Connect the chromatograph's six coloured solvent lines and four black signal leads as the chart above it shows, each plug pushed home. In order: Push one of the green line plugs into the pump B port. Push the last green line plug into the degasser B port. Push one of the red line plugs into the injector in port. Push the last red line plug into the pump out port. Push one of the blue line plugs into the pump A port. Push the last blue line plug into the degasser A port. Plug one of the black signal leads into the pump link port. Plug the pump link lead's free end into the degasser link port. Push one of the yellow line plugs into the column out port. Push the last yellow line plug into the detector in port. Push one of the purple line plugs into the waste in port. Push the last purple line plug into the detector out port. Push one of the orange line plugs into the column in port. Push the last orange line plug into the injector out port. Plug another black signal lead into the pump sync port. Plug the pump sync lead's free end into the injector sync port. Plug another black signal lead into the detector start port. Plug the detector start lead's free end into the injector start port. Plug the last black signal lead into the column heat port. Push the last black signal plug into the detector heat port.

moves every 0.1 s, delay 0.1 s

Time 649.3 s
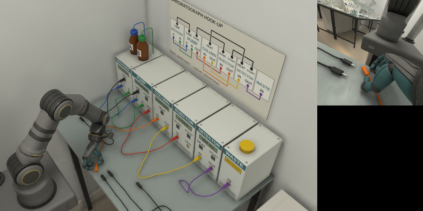C543 R431789463529588463421500439014t515521591i514558591m506537563e414688455

R503504496500506500500e512505494
R502502498500512500500e515506490
R502501499500516500500e517506487
R502501500500518500500t499499500
R501500500500514501500e513505490
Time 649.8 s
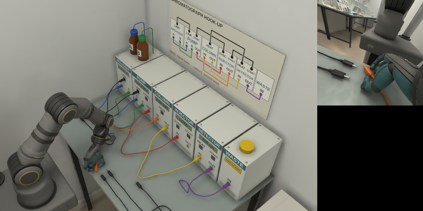C543 R432789462523588459413500451014t515521590i514558591m506537563e419690452

R501500500
Ri499500501
hold
Rt500499501
hold
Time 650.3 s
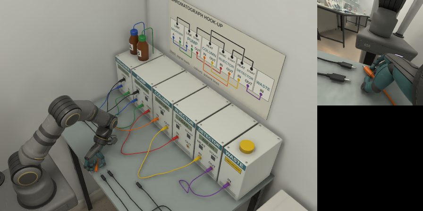C543 R432789462520588457409499458015t514521590i514558592m506537563e421691451

Rt500502501i500497500
Rt501505500i501495500
Ri501495500
Ri500495500
Ri501495500
Rt500502500i501495500
